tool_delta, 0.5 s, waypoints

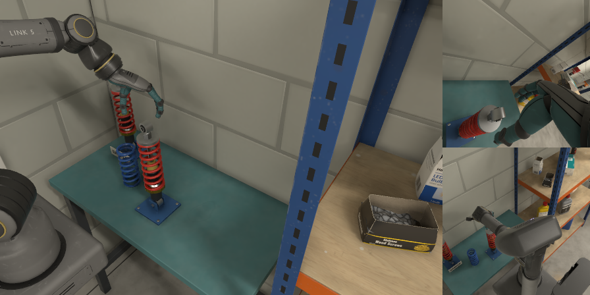R -186 435 691, 0 100 0, 100 0 -3, 70, tips 13 -2 104, 18 80 105, 4 81 106. Base. Camera 785, 1 62 79, 100 -1 0

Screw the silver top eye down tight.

R439459463500500500511t500492499i500508500m500509500 B500500500
